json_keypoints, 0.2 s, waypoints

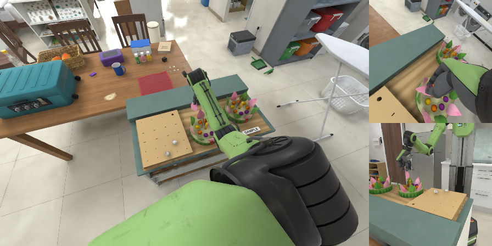R 538 -340 230, 5 31 -95, 9 -95 -30, 0, tips 15 37 124, 17 54 125, 7 45 63, -11 43 56. Base. Head -28 58. Camera 111 -33 834, 47 -25 -85, -47 -88 0
{"arm": {"points": [532.2, -376.5, 344.4, 536.9, -330.4, 233.2, 538.8, -349.4, 227.2], "thumb": [14.9, 37.4, 124.2], "index": [17.1, 54.0, 125.5], "middle": [6.7, 44.9, 62.7], "ring": [-10.7, 43.2, 55.8]}, "base": [0.0, 0.0, 0.000], "head": [-0.490, 1.011]}

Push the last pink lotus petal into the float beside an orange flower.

{"arm": {"points": [532.2, -376.3, 344.4, 536.8, -330.2, 233.2, 538.7, -349.6, 227.1], "thumb": [16.0, 48.7, 120.1], "index": [18.2, 43.3, 121.1], "middle": [6.7, 44.9, 62.6], "ring": [-10.8, 43.3, 55.8]}, "base": [0.0, 0.0, -0.029]}
